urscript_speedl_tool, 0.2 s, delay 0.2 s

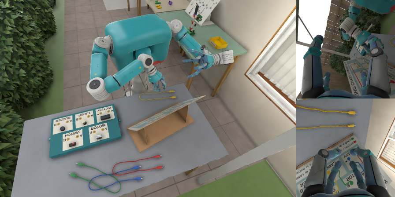R 102 704 617, 48 87 -12, 68 -45 -58, 34, tips 0 -24 123, 23 0 123, 0 23 123, -23 0 123. L 239 519 622, -97 7 -22, -17 42 89, 126, tips 0 73 123, 73 0 123, 0 -73 123, -73 0 123. Base. Camera 880, 2 80 60, 100 -3 0

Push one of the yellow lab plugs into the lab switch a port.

speedl(in_tool([0.052, -0.063, 0.194, -0.19, 0.38, 0.35]), a=5) # right
rq_move(187) # right
set_thumb([0.000, 0.000, 0.000]) # right
set_index([0.000, 0.000, 0.000]) # right
set_middle([0.000, 0.000, 0.000]) # right
set_ring([0.000, 0.000, 0.000]) # right
speedl(in_tool([0.000, 0.000, 0.000, 0.00, 0.00, 0.00]), a=5) # left
rq_move(0) # left
set_thumb([0.000, 0.000, 0.000]) # left
set_index([0.000, 0.000, 0.000]) # left
set_middle([0.000, 0.000, 0.000]) # left
set_ring([0.000, 0.000, 0.000]) # left
set_base([0.000, 0.000, 0.00])
